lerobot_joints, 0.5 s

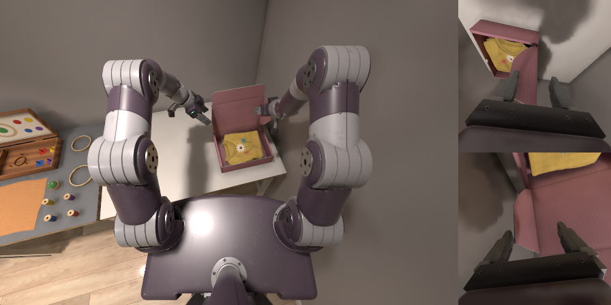R joints 1 31 18 108 -20 -19 11, 566 -171 1017, 64 10 -76, -17 99 0, 89. L joints 3 35 29 76 44 43 -113, 539 104 1006, 12 -47 -87, 97 24 1, 62. Torso joints 791. Base. Head 0 62. Camera 8 0 1648, 47 0 -88, 0 -100 0
{"right_j1.pos": 0.8, "right_j2.pos": 31.4, "right_j3.pos": 18.4, "right_j4.pos": 108.1, "right_j5.pos": -20.2, "right_j6.pos": -19.3, "right_j7.pos": 11.1, "right_grip.pos": 95, "left_j1.pos": 2.6, "left_j2.pos": 34.8, "left_j3.pos": 28.5, "left_j4.pos": 76.2, "left_j5.pos": 44.3, "left_j6.pos": 43.3, "left_j7.pos": -112.8, "left_grip.pos": 66, "t1.pos": 790.9, "forward.pos": 0.0, "left.pos": 0.0, "turn_left.pos": 0.0, "pan.pos": -0.1, "tilt.pos": 61.9}

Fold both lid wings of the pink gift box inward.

{"right_j1.pos": 0.0, "right_j2.pos": 31.2, "right_j3.pos": 18.7, "right_j4.pos": 108.1, "right_j5.pos": -18.7, "right_j6.pos": -19.1, "right_j7.pos": 10.3, "right_grip.pos": 84, "left_j1.pos": 2.2, "left_j2.pos": 35.3, "left_j3.pos": 28.0, "left_j4.pos": 75.5, "left_j5.pos": 44.0, "left_j6.pos": 43.6, "left_j7.pos": -111.9, "left_grip.pos": 66, "t1.pos": 791.0, "forward.pos": 0.0, "left.pos": 0.0, "turn_left.pos": 0.0, "pan.pos": -0.1, "tilt.pos": 61.9}
